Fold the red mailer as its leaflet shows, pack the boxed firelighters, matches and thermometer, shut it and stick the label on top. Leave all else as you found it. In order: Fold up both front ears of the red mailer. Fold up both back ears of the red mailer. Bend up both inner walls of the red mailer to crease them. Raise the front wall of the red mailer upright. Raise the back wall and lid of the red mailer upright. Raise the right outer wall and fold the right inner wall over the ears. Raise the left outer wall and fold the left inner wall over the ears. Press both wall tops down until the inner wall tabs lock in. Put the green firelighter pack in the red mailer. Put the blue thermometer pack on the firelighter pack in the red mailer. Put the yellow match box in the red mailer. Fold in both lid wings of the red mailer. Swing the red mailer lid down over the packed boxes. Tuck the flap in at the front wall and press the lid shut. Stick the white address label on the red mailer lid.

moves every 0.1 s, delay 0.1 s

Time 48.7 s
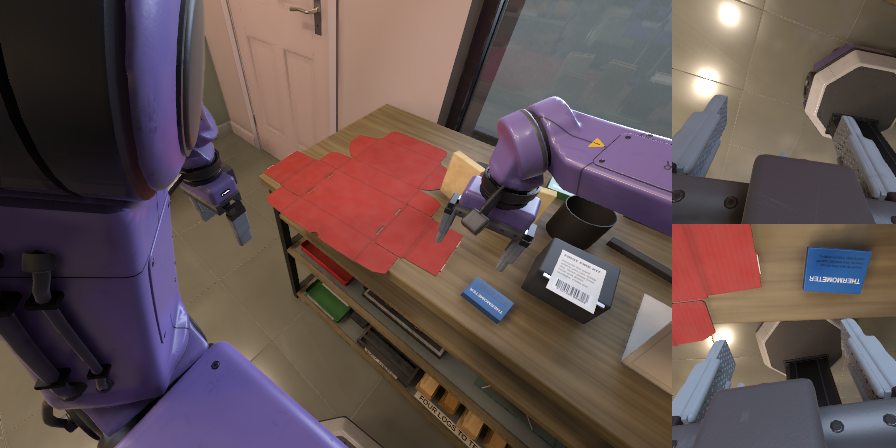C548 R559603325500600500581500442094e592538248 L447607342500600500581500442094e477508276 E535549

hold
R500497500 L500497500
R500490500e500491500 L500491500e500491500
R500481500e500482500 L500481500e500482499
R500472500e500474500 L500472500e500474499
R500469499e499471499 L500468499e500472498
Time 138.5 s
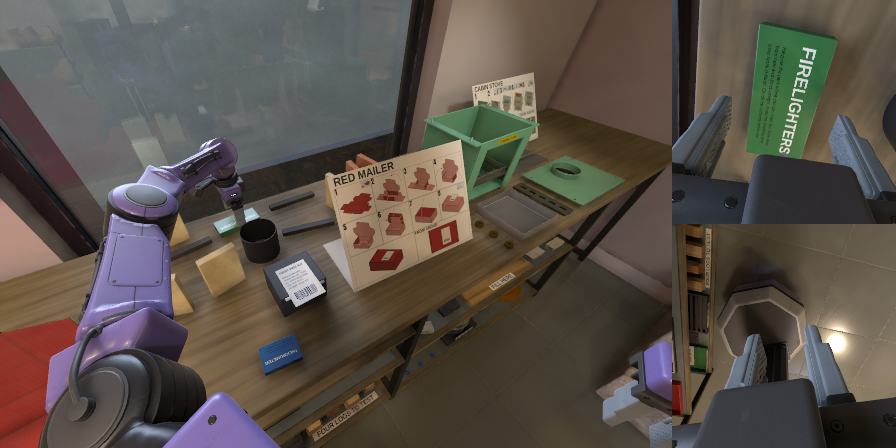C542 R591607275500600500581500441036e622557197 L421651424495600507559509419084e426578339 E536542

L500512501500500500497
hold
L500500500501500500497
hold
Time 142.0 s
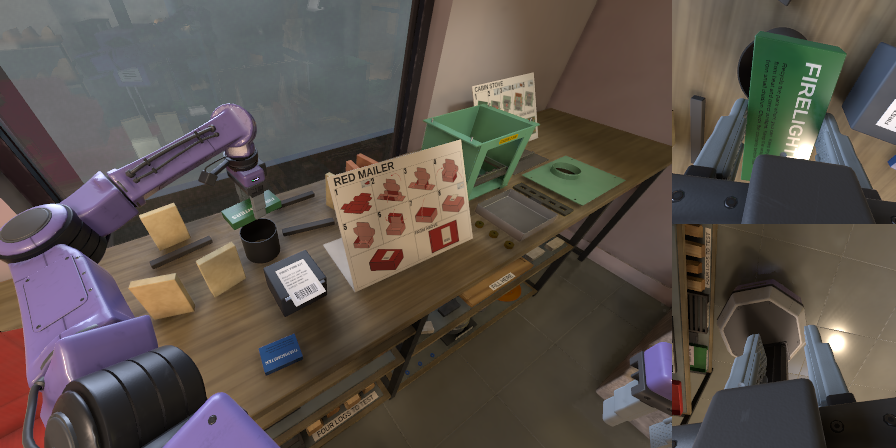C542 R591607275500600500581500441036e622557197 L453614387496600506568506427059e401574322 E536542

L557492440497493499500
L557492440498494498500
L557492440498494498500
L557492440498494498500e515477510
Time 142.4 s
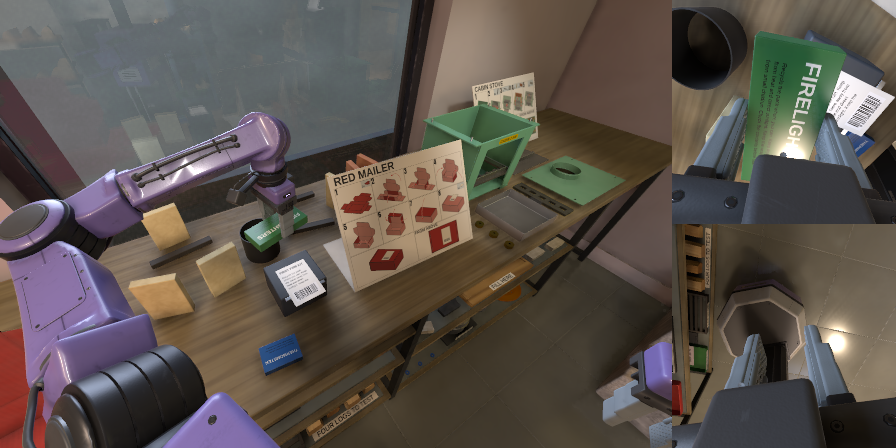C542 R591607275500600500581500441036e622557197 L472611367497600504573505432059e402571323 E536542

L557492440497494498500e522471513
L557492440497494498500e525467513
L556492441497494498500e530463513
L551493446498494498500e533463511
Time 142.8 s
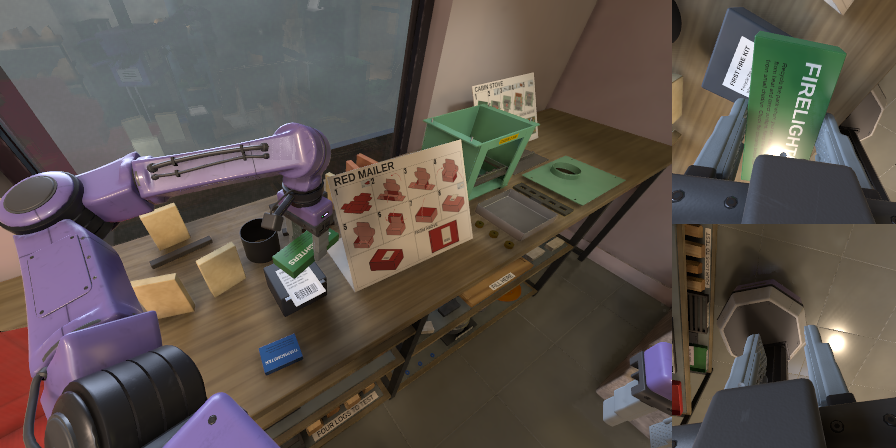C542 R591607275500600500581500441036e622557197 L490608348499600502578502437059e410560327 E536542

L544494453498495499500e533468510
L530497468e522478506
L516498483499498499500
L506500494499499499500
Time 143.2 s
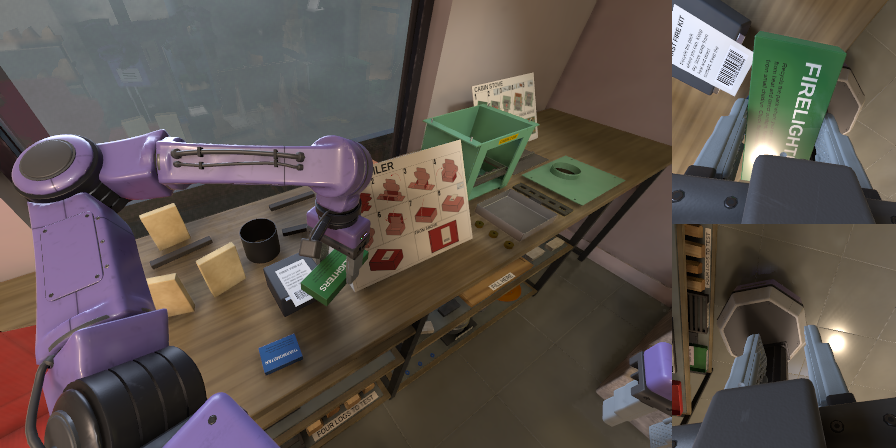C542 R591607275500600500581500441036e621557197 L502607336499600501580501441059e418551329 E536542

L501500499
hold
hold
B499500503
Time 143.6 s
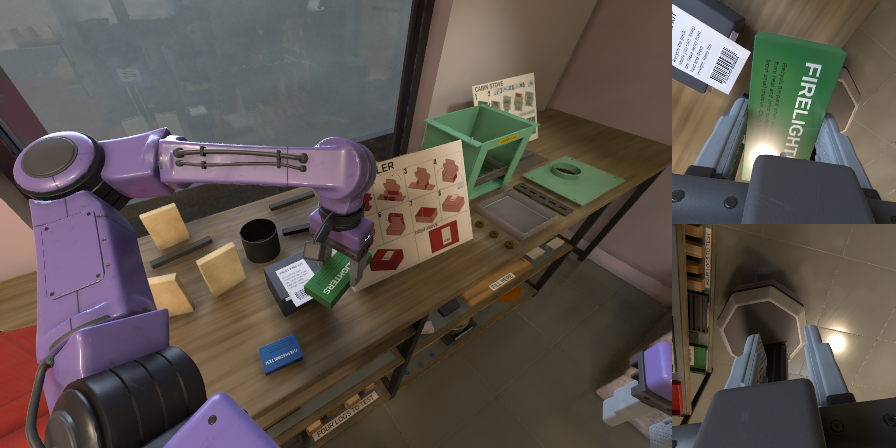C542 R591607275500600500581500441036e622557197 L502607335500600500581500441059e419551329 E536542

B495500511
B489500524
R498499500 L498499499 B483499537
B478499549
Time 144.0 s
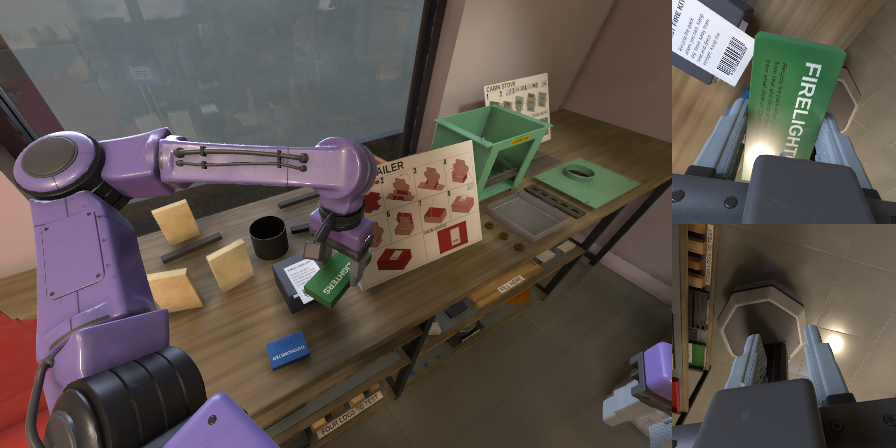C542 R591607275499600500581500441036e621557196 L502607335499600500581500441059e418551329 E536542

L497499499 B473499558
B469498565
L499499499 B466498573
R499499499 B465497578
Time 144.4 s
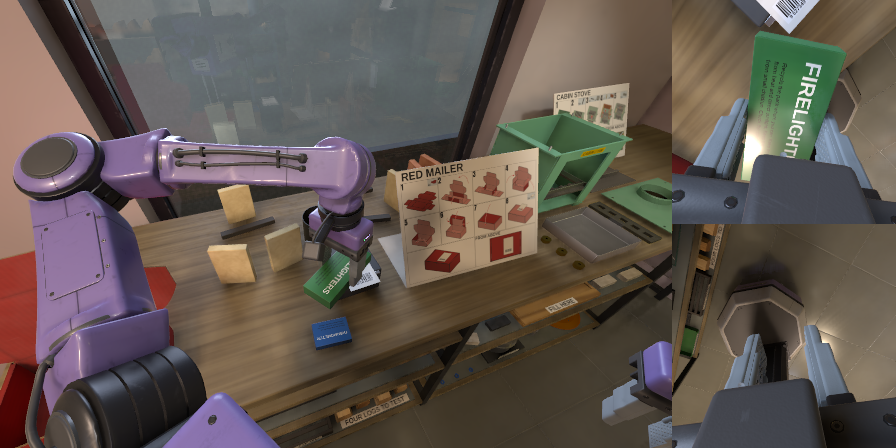C542 R591607275500600500581500441036e621557197 L502607335500600500581500441059e418551329 E536542

B463497580
R499500500 L499499500 B463497581
R500500500 B463497578
L500499499 B465497576
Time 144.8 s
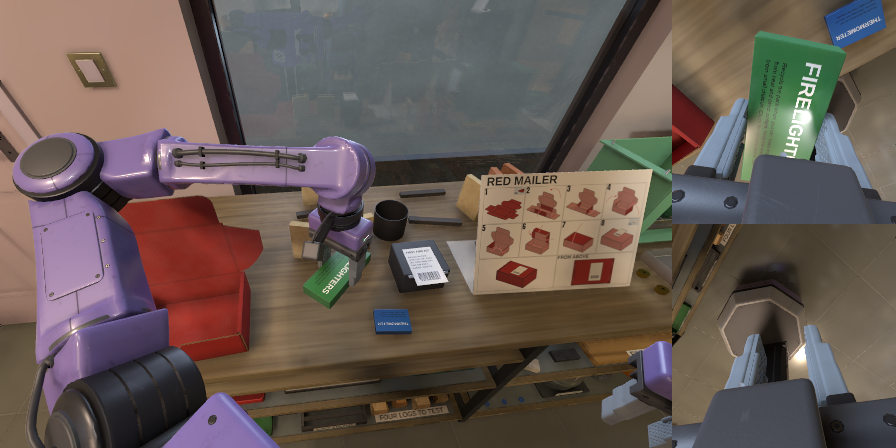C542 R591607275500600500581500441036e622557197 L502607335500600500581500441059e418551329 E536542

B468498570
B472498561
L502500500 B476498552
B480499543
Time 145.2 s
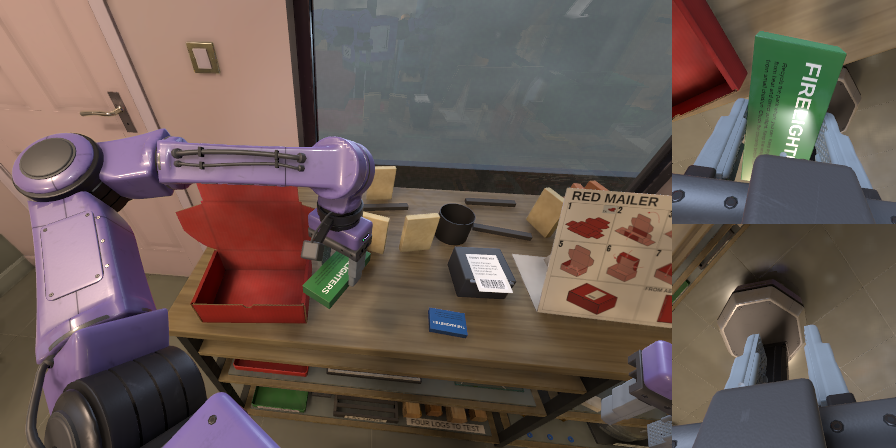C542 R591607275500600500581500441036e622557197 L502607336500600500581500441059e418552329 E536542

R501500499 B486499530
B492499518
R502501499 L502500500
L503500501
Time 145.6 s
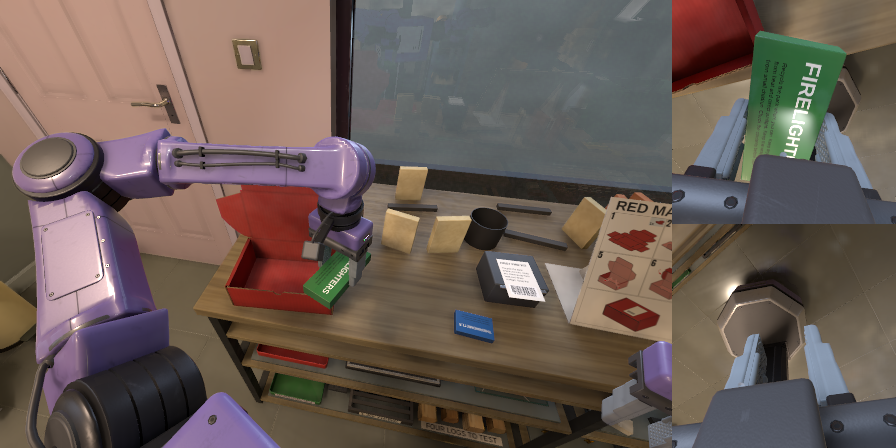C542 R591607275500600500581500441036e622557197 L502607336500600500581500441059e419551330 E536542

R502501500
hold
hold
L489507514500493501500 B500500500
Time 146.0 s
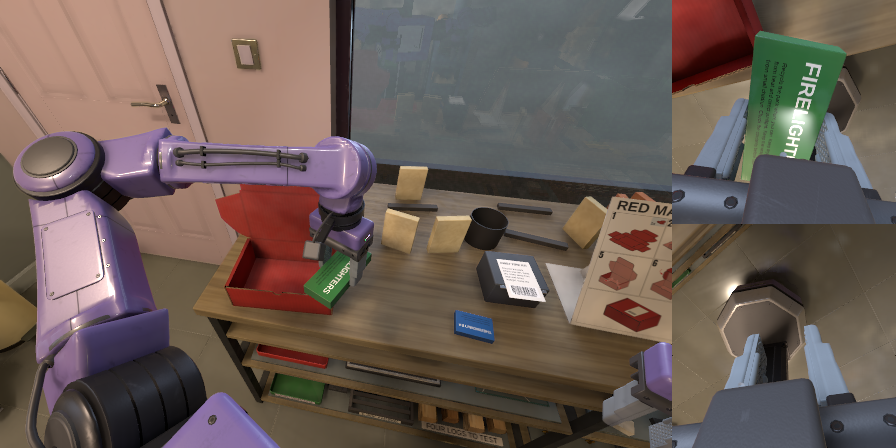C542 R591607275500600500581500441036e622557197 L502607335500600500581500441059e419551329 E536542

L478515530501486502500
L465524548501479503500
L458529557502475504500
L455536560502472505500e483528498
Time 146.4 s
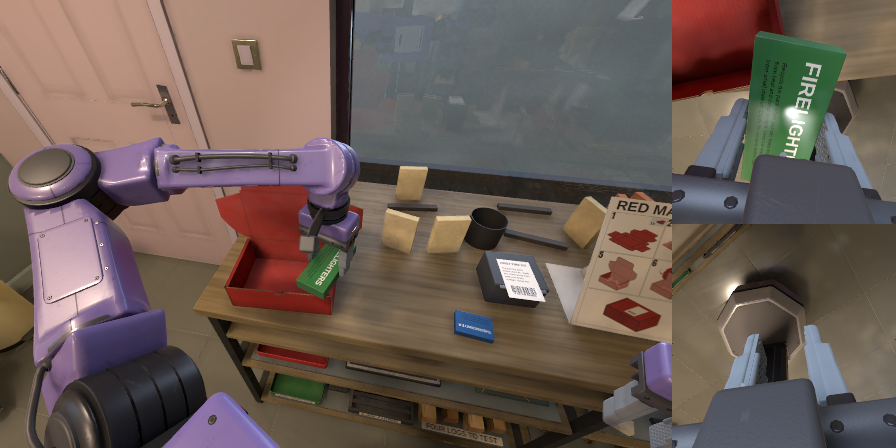C542 R591607275500600500581500441036e622557197 L493613348497600500591503458059e413557328 E536542

L458544556502472505500
L468558543502477504500
L479570528502483503500
L489574514502490502500
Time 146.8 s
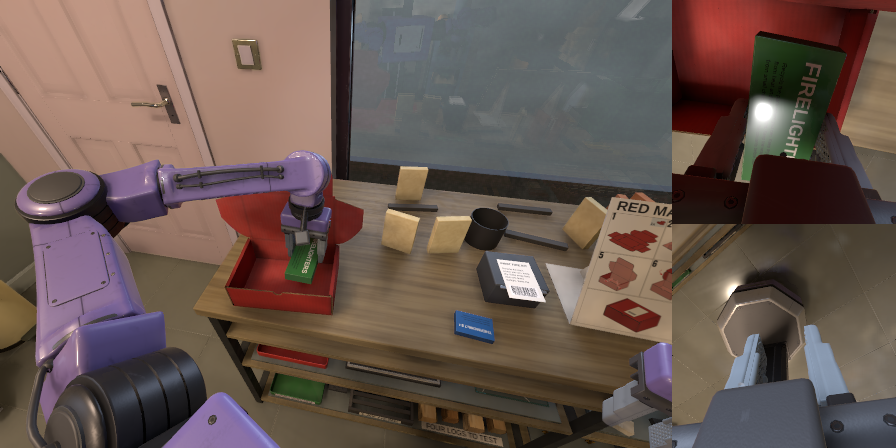C542 R591607275500600500581500441036e622557197 L482631364492600500599508485059e411565329 E536542

L495570505
L499558501
L500544499e508509507
L501526499
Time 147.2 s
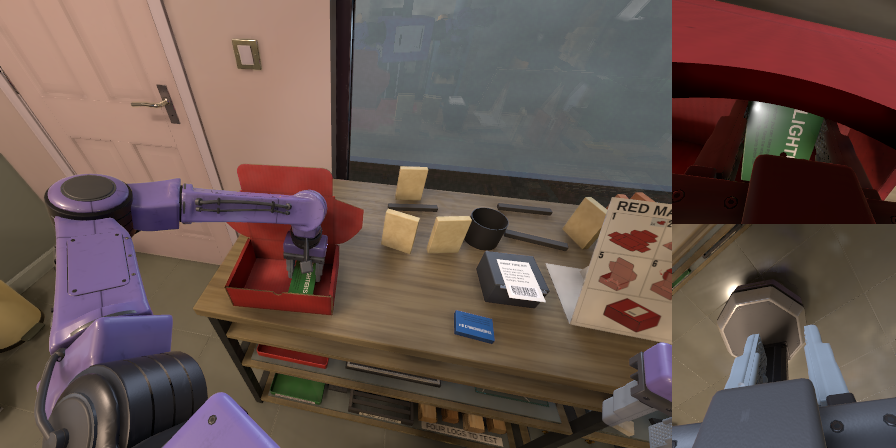C542 R591607275500600500581500441036e622557197 L480652365491600501599509490059e414567332 E536542

L501512499500500499514
hold
L500504500500500500500
hold
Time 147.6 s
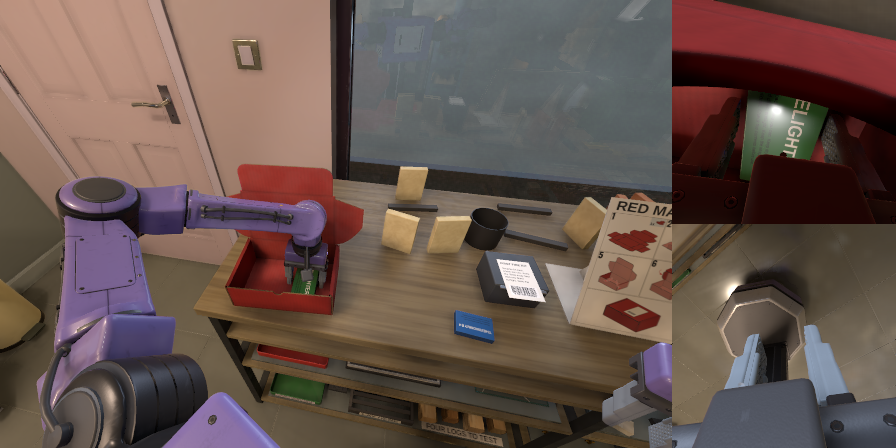C542 R591607275500600500581500441036e622557197 L481655365492600501599508489073e414569332 E536542

hold
hold
hold
hold
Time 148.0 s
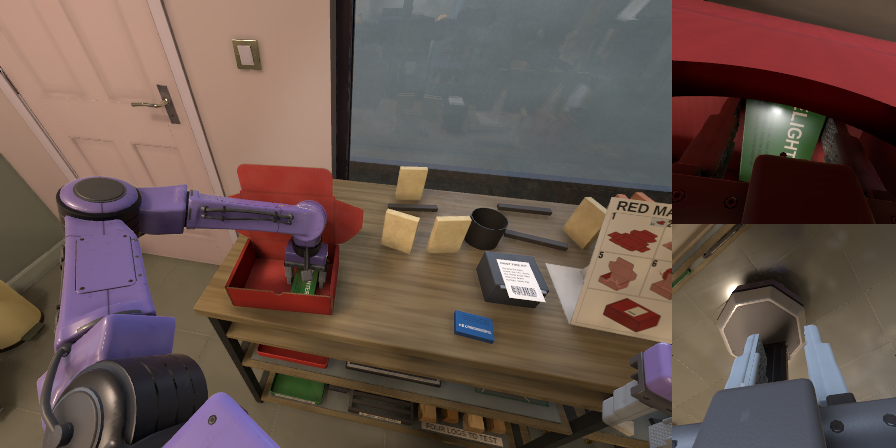C542 R591607275500600500581500441036e622557197 L480655365492600501599509489073e414569332 E536542

L500482500
L500463499500501500500
L502442499500508499500
L506433497500517498507
